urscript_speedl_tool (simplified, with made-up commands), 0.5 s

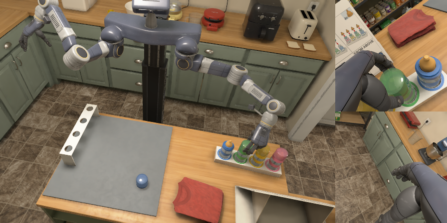R -624 708 1074, 0 100 0, -90 0 -43, 96, tips 15 -12 123, 21 106 124, 4 106 125, -13 107 122, -28 104 102. L 466 965 685, -20 98 7, 35 0 94, 52, tips 15 -12 124, 25 -79 126, 6 -79 125, -10 -43 56, -22 -41 51. Base. Camera 1113, 5 73 68, 100 -7 0

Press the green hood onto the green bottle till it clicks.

right: speedl(in_tool([0.000, -0.002, -0.001, 0.00, 0.00, 0.00]), a=5)
right: rq_move(0)
right: set_thumb([0.000, 0.000, 0.000])
right: set_index([0.000, 0.000, 0.000])
right: set_middle([0.000, 0.000, 0.000])
right: set_ring([0.000, 0.000, 0.000])
right: set_little([0.000, 0.000, 0.000])
left: speedl(in_tool([-0.001, 0.003, -0.002, -0.01, 0.00, 0.01]), a=5)
left: rq_move(80)
left: set_thumb([0.000, 0.017, 0.000])
left: set_index([-0.001, -0.015, -0.001])
left: set_middle([0.000, -0.020, 0.001])
left: set_ring([0.000, 0.005, 0.008])
left: set_little([-0.001, 0.000, 0.006])
set_base([0.000, 0.000, 0.000])
